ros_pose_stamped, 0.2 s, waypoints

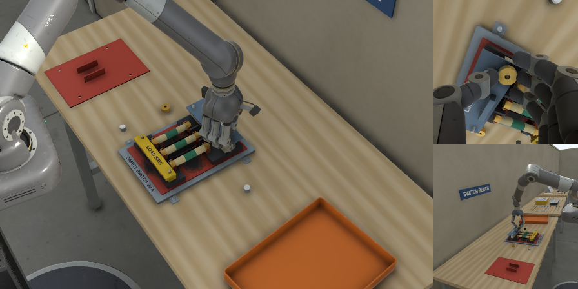R 610 10 953, 0 0 -100, -83 -56 0, 25, tips 0 -22 175, 30 18 177, 0 26 178, -30 18 177. Base. Camera 135 -1093 2293, 25 61 -75, 91 -42 -4
pose: {position: {x: 0.6102, y: 0.0103, z: 0.9528}, orientation: {x: -0.883, y: 0.469, z: -0.001, w: 0.001}}
gripper: {position: 0.0246}
thumb: {thumb_x: 0.0000, thumb_y: -0.0223, thumb_z: 0.1749}
index: {index_x: 0.0303, index_y: 0.0178, index_z: 0.1768}
middle: {middle_x: 0.0000, middle_y: 0.0256, middle_z: 0.1782}
ring: {ring_x: -0.0303, ring_y: 0.0175, ring_z: 0.1768}
base: {forward: 0.0000, left: 0.0000, turn_left: 0.000}

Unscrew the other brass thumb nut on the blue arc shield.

pose: {position: {x: 0.6103, y: 0.0098, z: 0.9537}, orientation: {x: -0.971, y: 0.238, z: -0.001, w: 0.001}}
gripper: {position: 0.0106}
thumb: {thumb_x: 0.0000, thumb_y: -0.0161, thumb_z: 0.1727}
index: {index_x: 0.0303, index_y: 0.0173, index_z: 0.1768}
middle: {middle_x: 0.0000, middle_y: 0.0169, middle_z: 0.1755}
ring: {ring_x: -0.0303, ring_y: 0.0171, ring_z: 0.1768}
